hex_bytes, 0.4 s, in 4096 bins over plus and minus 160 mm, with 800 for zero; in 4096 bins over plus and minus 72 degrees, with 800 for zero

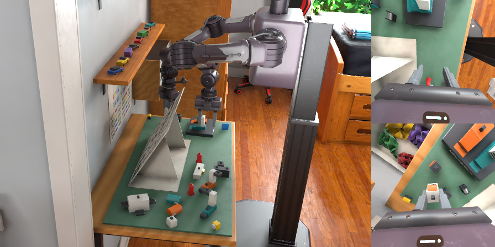R -50 876 1891, -1 100 0, 61 1 -79, 27. L 129 815 1647, 0 100 0, 99 0 -15, 51. Base. Camera 954, 2 45 89, 100 -4 0

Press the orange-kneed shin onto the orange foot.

97197D6647FD7FD426CCF80080080080080080089B800800800
